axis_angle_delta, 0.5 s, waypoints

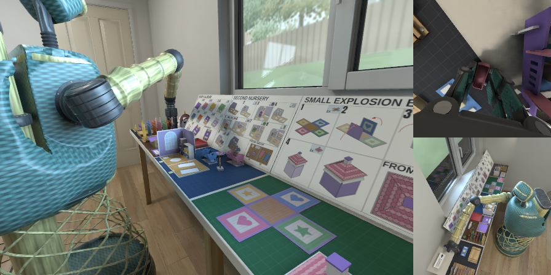R 808 272 23, 0 0 -100, 23 -97 0, 34. Camera -195 -868 304, 76 61 -24, 62 -79 -5

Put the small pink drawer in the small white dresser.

position: 0.0 0.0 1.1; rotation: 0.06 -0.06 1.00 0.3; gripper: 2.6
